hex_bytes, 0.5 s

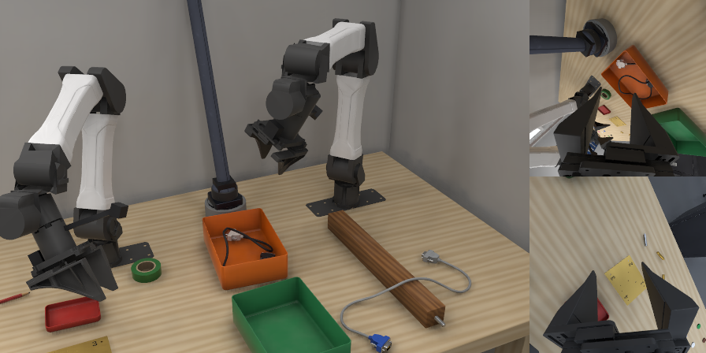R -291 648 839, 41 82 -39, 0 -42 -91, 75. L 7 563 1153, -48 87 8, 66 42 -63, 51. Camera 759, -1 46 89, 100 2 0

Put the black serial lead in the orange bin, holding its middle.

80080080080080080000080D82B9B87DD7B8722850
